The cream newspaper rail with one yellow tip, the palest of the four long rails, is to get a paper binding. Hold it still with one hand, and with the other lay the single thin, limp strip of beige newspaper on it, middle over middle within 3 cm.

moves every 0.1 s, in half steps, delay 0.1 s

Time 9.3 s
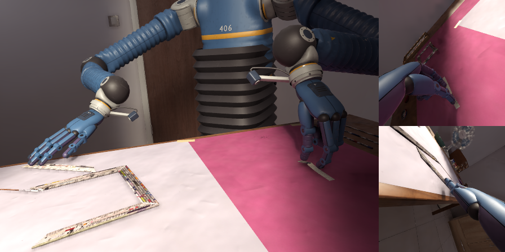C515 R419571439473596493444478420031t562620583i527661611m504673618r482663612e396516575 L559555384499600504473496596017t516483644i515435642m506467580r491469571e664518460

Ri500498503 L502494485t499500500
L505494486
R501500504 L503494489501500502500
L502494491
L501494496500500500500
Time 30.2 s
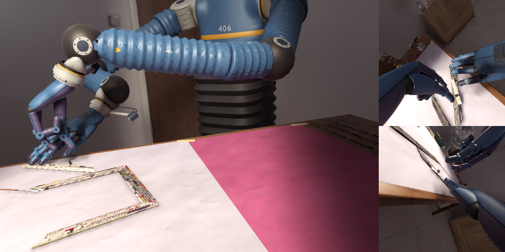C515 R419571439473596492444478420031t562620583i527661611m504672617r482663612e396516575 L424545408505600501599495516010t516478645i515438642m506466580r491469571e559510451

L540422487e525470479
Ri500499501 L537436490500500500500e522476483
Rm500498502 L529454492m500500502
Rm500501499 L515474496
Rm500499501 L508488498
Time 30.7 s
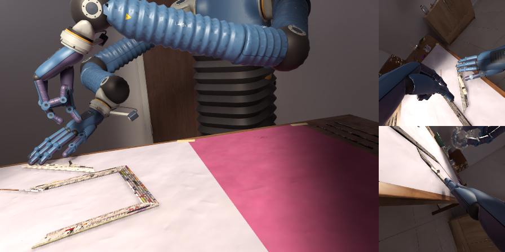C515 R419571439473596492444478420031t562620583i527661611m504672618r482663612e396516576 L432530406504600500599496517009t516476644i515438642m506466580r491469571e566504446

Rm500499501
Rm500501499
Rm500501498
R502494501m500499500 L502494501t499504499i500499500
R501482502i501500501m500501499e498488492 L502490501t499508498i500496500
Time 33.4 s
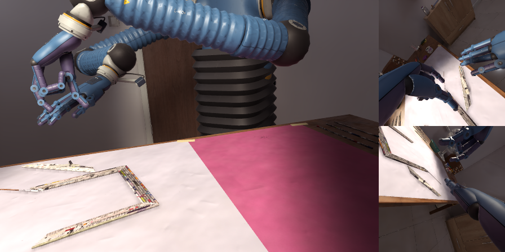C515 R425549448473596493444478420031t562620583i528661611m504673617r482663612e390506578 L433523405505600501599495517038t516496643i515420642m507465581r491469571e566500445

hold
hold
hold
hold
hold
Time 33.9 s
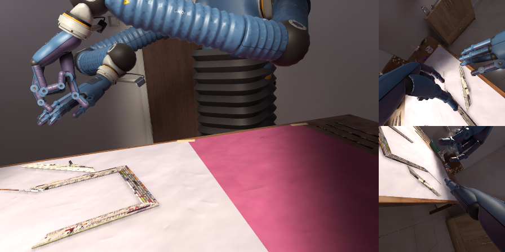C515 R425549448473596493444478420031t562620583i528661611m504673617r482663612e390506578 L433523405505600501599495517038t516496643i515420642m507465581r491469571e566500445

done
